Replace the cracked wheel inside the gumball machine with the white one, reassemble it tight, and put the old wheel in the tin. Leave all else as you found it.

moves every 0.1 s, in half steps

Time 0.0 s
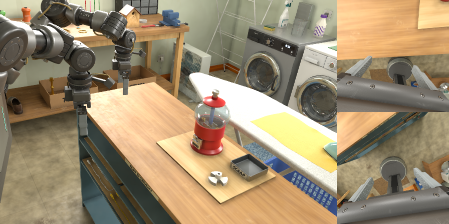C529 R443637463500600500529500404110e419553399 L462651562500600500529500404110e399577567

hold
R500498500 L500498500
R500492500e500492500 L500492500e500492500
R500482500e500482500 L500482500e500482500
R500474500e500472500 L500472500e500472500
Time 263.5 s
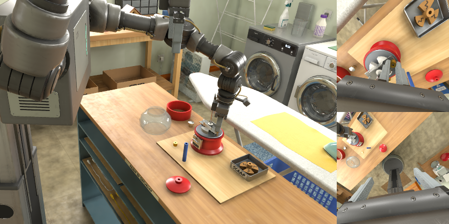C529 R507565453500600500508500400110e470481395 L564677534495600502465500406016e515584552

L500500500500600500500
L500500500500600500500e504476499
L500500500500598500500
L500500500500598500500
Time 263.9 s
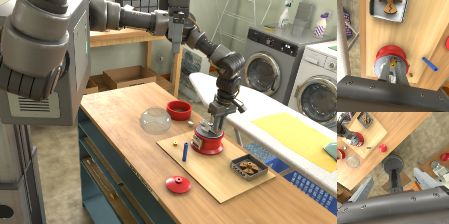C529 R507565453500600500508500400110e470481395 L564677534497600505411500455016e516579551

L500500500500600500500
L500500500500592500500
L500500500500560500500
hold
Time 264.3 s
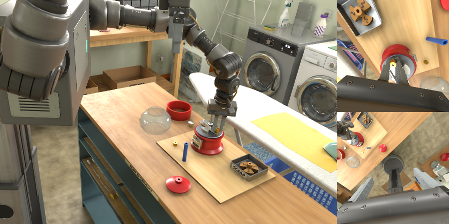C529 R507565453500600500508500400110e470481395 L564677534500600505400500506016e516575552

hold
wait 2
L499500498500502500510
L499500498500502500506
hold
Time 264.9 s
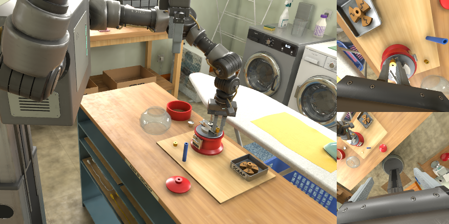C529 R507565453500600500508500400110e470481395 L564677534500600505400500507025e516575552

hold
L500498500500482500500
L500498500500452500500
L500500500500430500500
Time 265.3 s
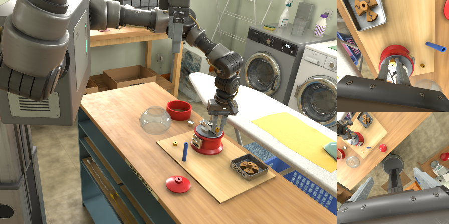C529 R507565453500600500508500400110e470481395 L564677534499600505401500484022e516576552

L500502500500424500500
L501500502500440500500
L498500501500470500500
hold
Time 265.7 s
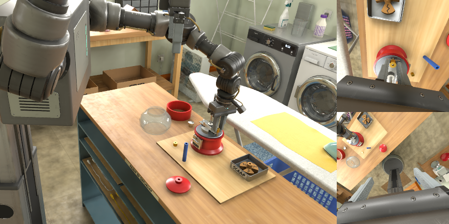C529 R507565453500600500508500400110e470481395 L564677534497600505413500451022e516580552

hold
L500500500500502500487
hold
L502500499500500500500
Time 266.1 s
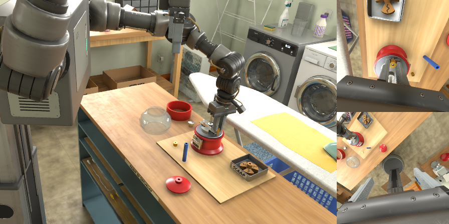C529 R507565453500600500508500400110e470481395 L564677534497600505412500452017e516580552

hold
hold
hold
L500498500500542500500
L500498500500578500500
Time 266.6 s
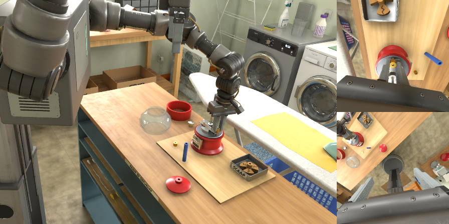C529 R507565453500600500508500400110e470481395 L564677534498600505405500470017e516579552

L500500500500560500500
L500500500500524500500
hold
hold
hold
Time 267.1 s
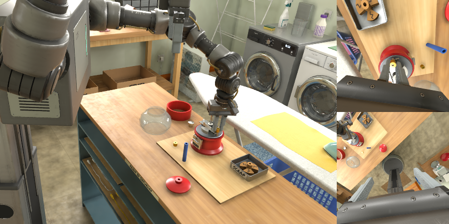C529 R507565453500600500508500400110e470481395 L564677534499600505401500488016e516577552

L500500500500498500510
L500500500500498500505
hold
L500500500500500500500
L499500498500478500500
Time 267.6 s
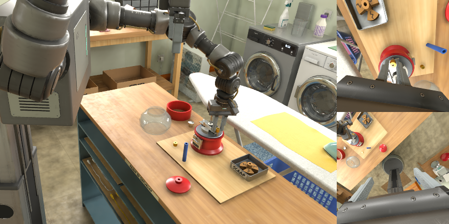C529 R507565453500600500508500400110e470481395 L564677534499600505401500488021e516577552

L499498498500436500500
L498500501500430500488
L498500501500460500500
hold
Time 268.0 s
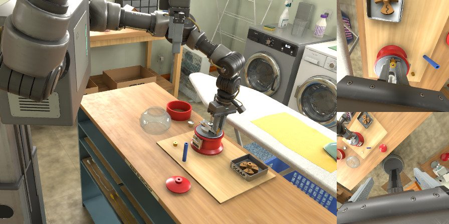C529 R507565453500600500508500400110e470481395 L564677534497600505412500452017e516580552

hold
hold
hold
L500500500500544500500
L500500500500580500500
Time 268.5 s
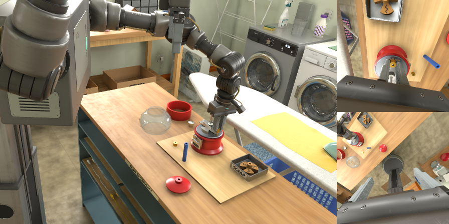C529 R507565453500600500508500400110e470481395 L564677534498600505408500462017e516579552

L500500500500560500500e500478500
L500500500500522500500
hold
hold
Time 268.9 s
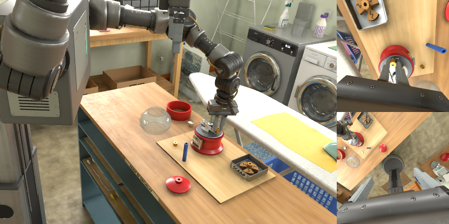C529 R507565453500600500508500400110e470481395 L564677534499600505401500488016e516577552

hold
L500500500500500500510
L500500500500500500505
hold
hold
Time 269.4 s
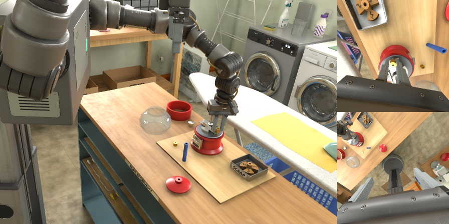C529 R507565453500600500508500400110e470481395 L564677534499600505401500488021e516577552

L500500500500476500500
L500500500500436500500
L500500500500430500500
L497500500500462500500
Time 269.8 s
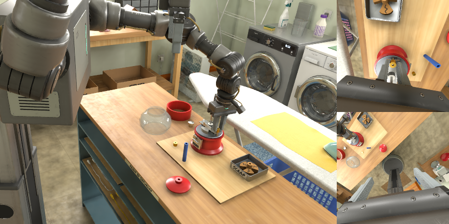C529 R507565453500600500508500400110e470481395 L564677534497600505412500453021e516579552

L500500500500490500500
L500500500
L499500498500500500488
hold
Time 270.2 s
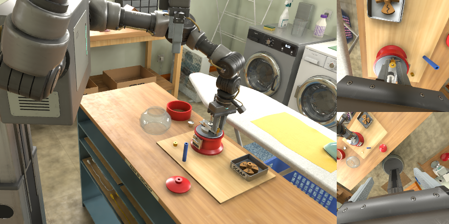C529 R507565453500600500508500400110e470481395 L564677534497600505413500451021e516580552

hold
hold
hold
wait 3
L498500501500544500500
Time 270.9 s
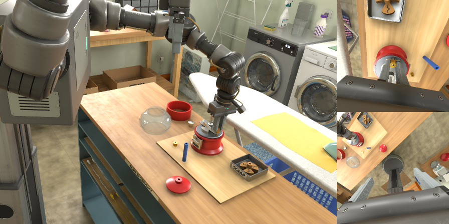C529 R507565453500600500508500400110e470481395 L564677534497600505413500451016e516580552

L498500501500580500500
L500500500500562500500
hold
hold
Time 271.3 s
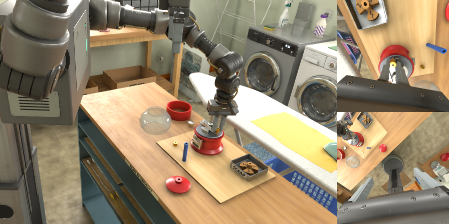C529 R507565453500600500508500400110e470481395 L564677534499600505401500488016e516577553

hold
hold
L500500500500500500510
L500500500500500500505
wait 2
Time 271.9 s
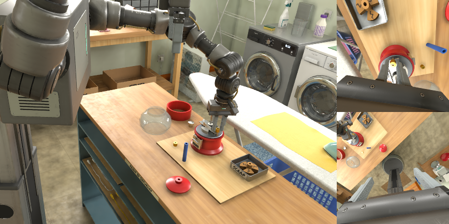C529 R507565453500600500508500400110e470481395 L564677534499600505401500488021e516577553

L500500500500476500500
L500498500500436500500
L500500500500430500488
L500500500500462500500
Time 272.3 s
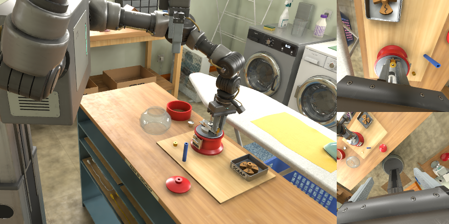C529 R507565453500600500508500400110e470481395 L564677534497600505412500453017e516580552

L500500500
hold
hold
hold
L500500500500542500500e503486500
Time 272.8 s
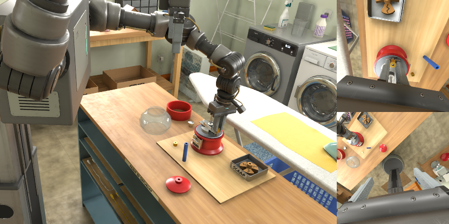C529 R507565453500600500508500400110e470481395 L564677534498600505411500454017e515580552

L500500500500578500500
L500500500500562500500
hold
hold
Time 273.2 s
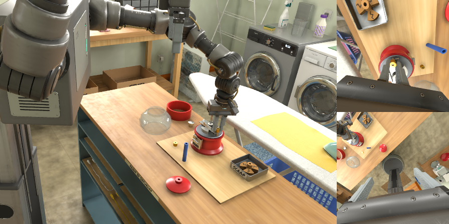C529 R507565453500600500508500400110e470481395 L564677534499600505401500488016e516577552

L500500500500500500500
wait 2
L500500500500500500510
L500500500500500500505
hold
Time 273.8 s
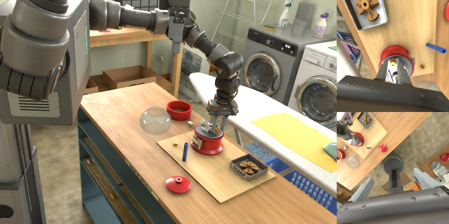C529 R507565453500600500508500400110e470481395 L564677534499600505401500488025e516577552

hold
hold
hold
L500500500500476500500
L500500500500436500500
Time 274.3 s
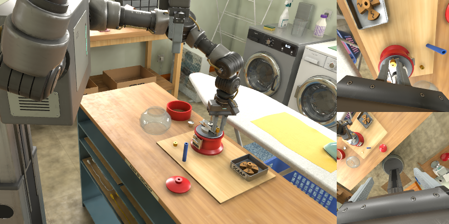C529 R507565453500600500508500400110e470481395 L564677534499600505402500481021e516578552

L498500501500430500500
L498500501500462500500
hold
hold
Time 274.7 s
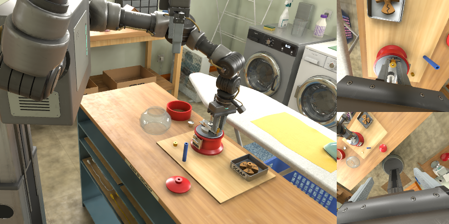C529 R507565453500600500508500400110e470481395 L564677534497600505413500451021e515580552

L499498498500500500488
hold
hold
L500500500
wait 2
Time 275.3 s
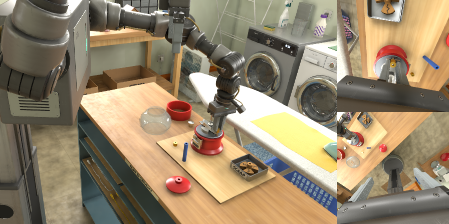C529 R507565453500600500508500400110e470481395 L564677534497600505413500451016e515580552

L500500500500544500500
L500500500500580500500e504478502
L500500500500560500500
L500500500500522500500
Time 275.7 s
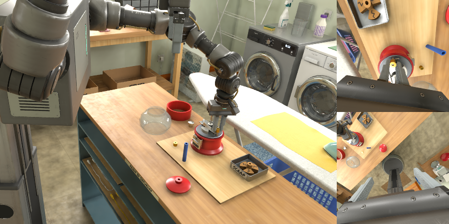C529 R507565453500600500508500400110e470481395 L564677534499600505401500486016e516577552

hold
hold
hold
L500500500500500500510
L500500500500500500505
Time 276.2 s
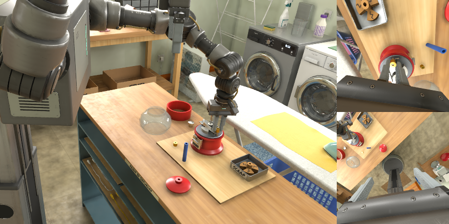C529 R507565453500600500508500400110e470481395 L564677534499600505401500488016e516577553

hold
hold
hold
hold
L500500500500476500500
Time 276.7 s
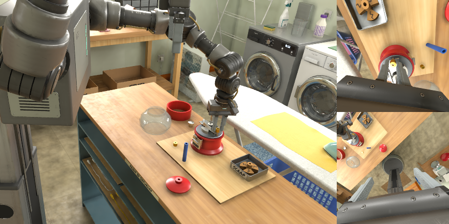C529 R507565453500600500508500400110e470481395 L564677534499600505401500488021e516577552

L500500500500436500500
L500500500500430500500
L500500500500462500500
L500498500500490500500
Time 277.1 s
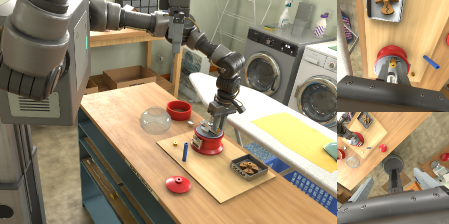C529 R507565453500600500508500400110e470481395 L564677534497600504412500452021e516580552

hold
L500500500500500500488
hold
hold
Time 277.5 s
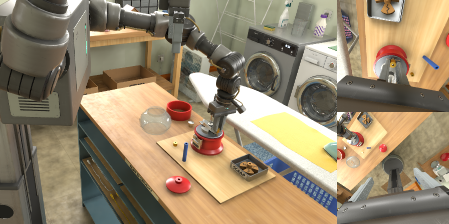C529 R507565453500600500508500400110e470481395 L564677534497600504413500451017e516580552

L500500500
hold
hold
hold
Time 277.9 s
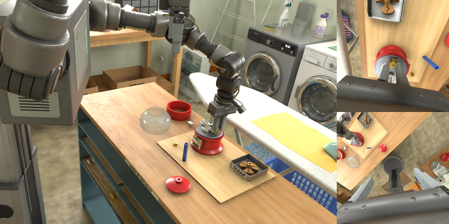C529 R507565453500600500508500400110e470481395 L564677534497600504413500451016e516580552

L500500500500544500500
L500500500500580500500e500476503
L500500500500562500500
hold
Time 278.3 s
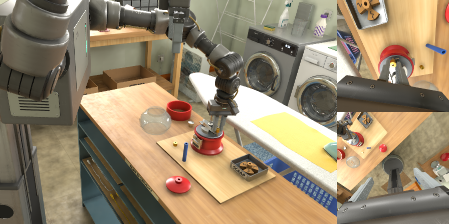C529 R507565453500600500508500400110e470481395 L564677534499600505401500487016e516577552

L500500500500504500500
hold
hold
L500500500500500500510
L500500500500500500505
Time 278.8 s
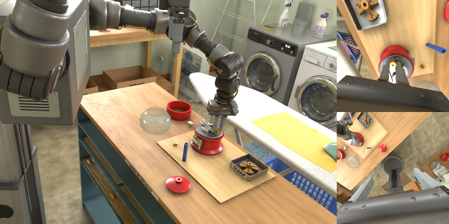C529 R507565453500600500508500400110e470481395 L564677534499600505401500488016e516577552

hold
hold
L500500500500476500500
L500498500500436500500
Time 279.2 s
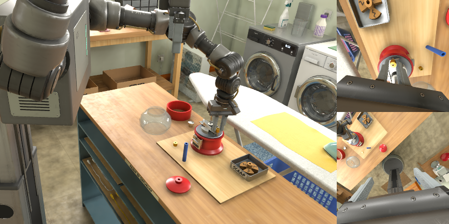C529 R507565453500600500508500400110e470481395 L564677534498600505403500476021e516578552

L500500500500430500500
L498500501500460500500
hold
hold
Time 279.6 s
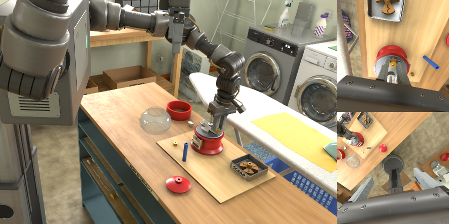C529 R507565453500600500508500400110e470481395 L564677534497600504413500451021e515580552

L499500498500500500488
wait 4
L500500500
hold
hold
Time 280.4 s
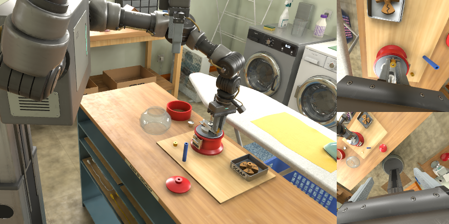C529 R507565453500600500508500400110e470481395 L564677534497600504413500451016e515580552

L500500500500544500500
L500500500500580500500
L500500500500562500500
hold
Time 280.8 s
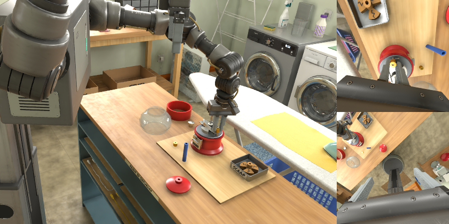C529 R507565453500600500508500400110e470481395 L564677534499600505401500487016e516578553

hold
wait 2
L500500500500500500510
L500500500500500500505
hold
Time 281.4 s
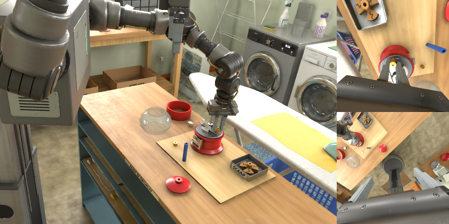C529 R507565453500600500508500400110e470481395 L564677534499600505401500488025e516578553

hold
hold
hold
hold
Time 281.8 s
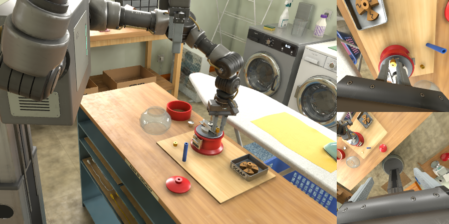C529 R507565453500600500508500400110e470481395 L564677534499600505401500488021e516578553

hold
L500500500500476500500
L500500500500436500500e499508496
L500500500500430500500
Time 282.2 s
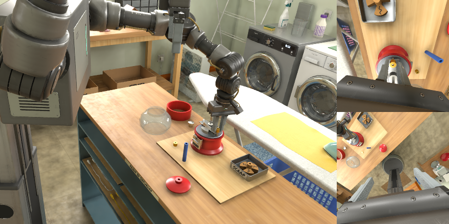C529 R507565453500600500508500400110e470481395 L564677534498600505408500460021e516579552

L500498500500462500500
hold
hold
L500500500500500500488
hold
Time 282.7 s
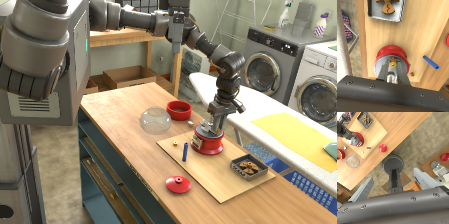C529 R507565453500600500508500400110e470481395 L564677534497600504413500451021e516580552

hold
hold
hold
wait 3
L502500499500544500500
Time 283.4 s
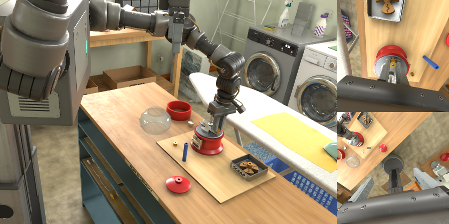C529 R507565453500600500508500400110e470481395 L564677534497600504411499454017e516580552

L502500499500580500500
L500500500500560500500
L500500503500524500500
hold
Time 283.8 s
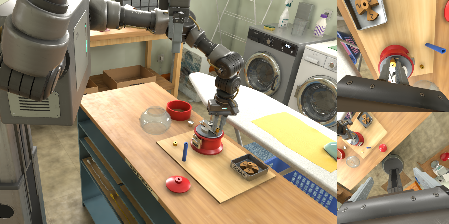C529 R507565452500600500508500400110e470481395 L564677534499600505401499488016e516577552

hold
hold
L500500500502498499510
L500500500502498499505
hold
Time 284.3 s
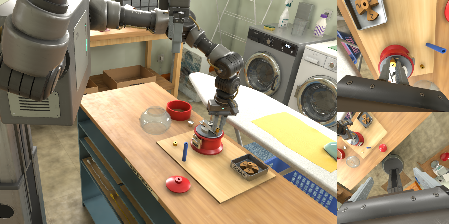C529 R507565453500600500508500400110e470481395 L564677534499600506401500488017e516577552

hold
L500498500500476500500
L500498500500436500500
L498500501500430500500
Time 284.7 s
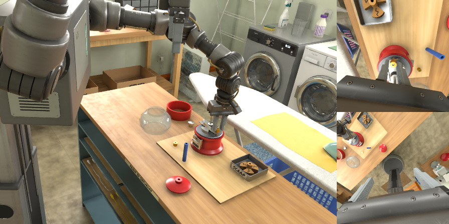C529 R507565453500600500508500400110e470481395 L564677534498600505406500467021e516579552

L497502500500462500500
L500500500
hold
L499500498500500500488
